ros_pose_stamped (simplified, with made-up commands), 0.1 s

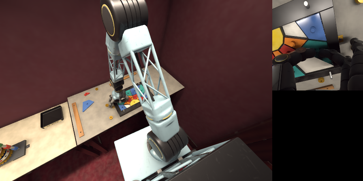R 535 103 886, 1 3 -100, 25 97 3, 7, tips 0 -17 157, 30 98 175, 0 13 160, -30 98 176. Base. Head -24 52. Camera 9 173 1705, 57 -25 -79, -40 -92 0
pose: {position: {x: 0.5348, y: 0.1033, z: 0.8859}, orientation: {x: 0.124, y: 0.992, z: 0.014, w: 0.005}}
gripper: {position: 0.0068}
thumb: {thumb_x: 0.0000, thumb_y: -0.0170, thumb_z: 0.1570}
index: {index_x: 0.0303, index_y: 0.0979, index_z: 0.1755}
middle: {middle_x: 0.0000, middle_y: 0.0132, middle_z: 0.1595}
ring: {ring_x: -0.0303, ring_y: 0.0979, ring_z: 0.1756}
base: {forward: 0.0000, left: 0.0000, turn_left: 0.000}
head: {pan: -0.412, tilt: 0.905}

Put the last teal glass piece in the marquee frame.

pose: {position: {x: 0.5350, y: 0.1034, z: 0.8858}, orientation: {x: 0.123, y: 0.992, z: 0.014, w: 0.006}}
gripper: {position: 0.0102}
thumb: {thumb_x: 0.0000, thumb_y: -0.0193, thumb_z: 0.1571}
index: {index_x: 0.0303, index_y: 0.0978, index_z: 0.1755}
middle: {middle_x: 0.0000, middle_y: 0.0150, middle_z: 0.1598}
ring: {ring_x: -0.0303, ring_y: 0.0978, ring_z: 0.1757}
